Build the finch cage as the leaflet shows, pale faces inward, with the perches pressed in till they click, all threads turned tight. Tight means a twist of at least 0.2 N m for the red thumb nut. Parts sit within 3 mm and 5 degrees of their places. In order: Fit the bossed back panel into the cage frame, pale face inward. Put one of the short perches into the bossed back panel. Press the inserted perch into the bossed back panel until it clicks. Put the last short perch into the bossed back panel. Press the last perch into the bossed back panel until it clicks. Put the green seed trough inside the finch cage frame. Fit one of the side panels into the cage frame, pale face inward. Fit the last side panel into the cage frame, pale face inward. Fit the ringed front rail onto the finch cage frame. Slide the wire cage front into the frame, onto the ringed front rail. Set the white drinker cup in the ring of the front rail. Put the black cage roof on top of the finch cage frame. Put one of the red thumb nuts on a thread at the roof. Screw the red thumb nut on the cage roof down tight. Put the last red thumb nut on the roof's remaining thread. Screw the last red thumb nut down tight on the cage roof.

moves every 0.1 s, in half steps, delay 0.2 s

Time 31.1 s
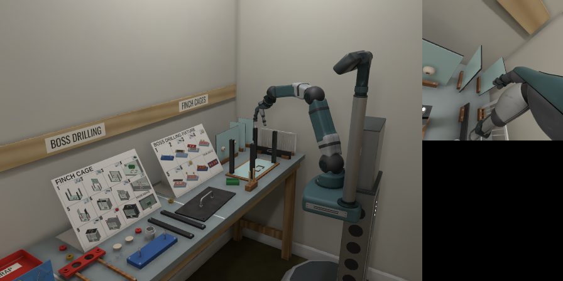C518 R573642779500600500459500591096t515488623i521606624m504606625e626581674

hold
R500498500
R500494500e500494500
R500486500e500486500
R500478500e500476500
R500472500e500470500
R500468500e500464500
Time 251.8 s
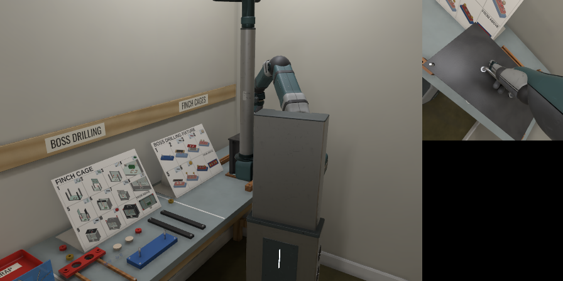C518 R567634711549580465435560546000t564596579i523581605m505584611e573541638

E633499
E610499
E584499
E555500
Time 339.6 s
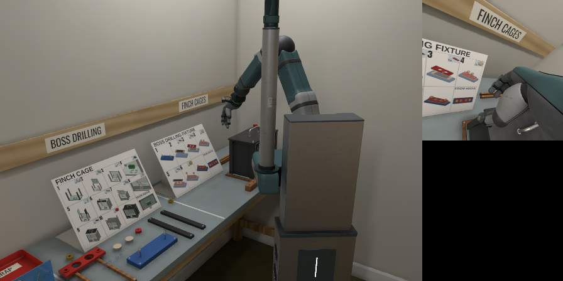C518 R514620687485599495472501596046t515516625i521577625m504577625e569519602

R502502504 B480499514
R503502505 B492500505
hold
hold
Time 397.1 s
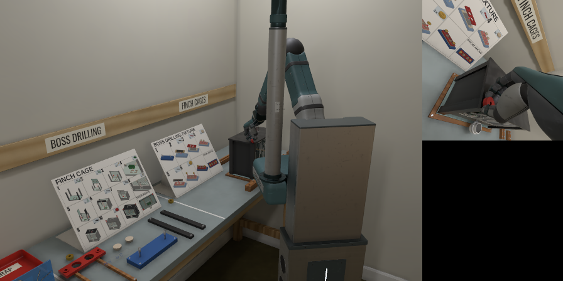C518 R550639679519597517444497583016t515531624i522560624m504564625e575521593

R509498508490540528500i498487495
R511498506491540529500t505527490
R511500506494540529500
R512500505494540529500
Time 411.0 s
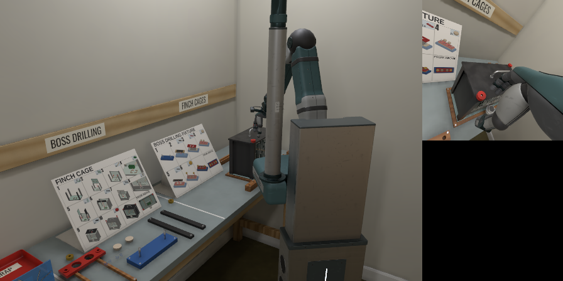C518 R556624667487599505493494600062t515508624i521585625m504585625e581513578

R522454433494484485500
R517464444495486488500
R510480469
R505494491
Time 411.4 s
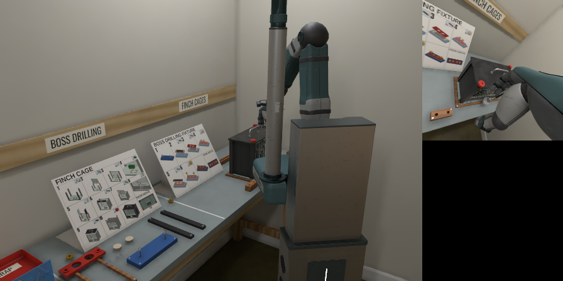C518 R561614652498600501481499598062t515508624i521585625m504585625e586507558

R502500501
hold
hold
hold
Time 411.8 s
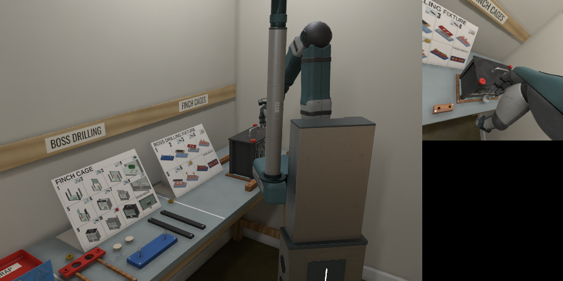C518 R562613649500600500479500598062t515508624i521585625m504585625e587507553

R500500500
hold
hold
hold
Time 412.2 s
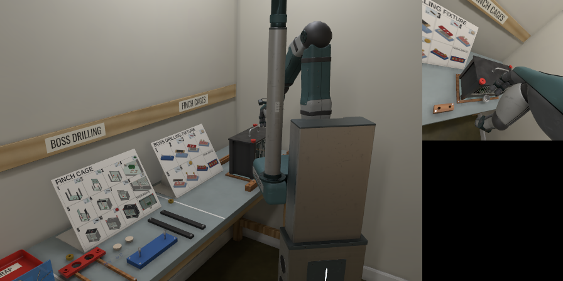C518 R562613649500600500479500598062t515508624i521585625m504585625e587507553

hold
hold
hold
hold
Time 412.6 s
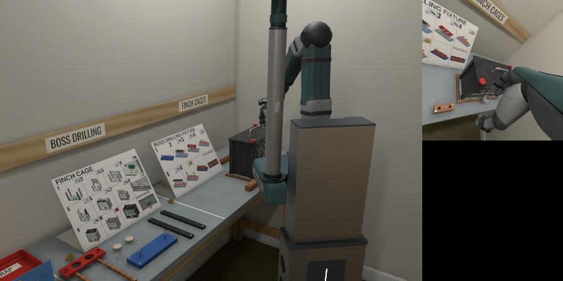C518 R562613649500600500479500598062t515508624i521585625m504585625e587507553

done
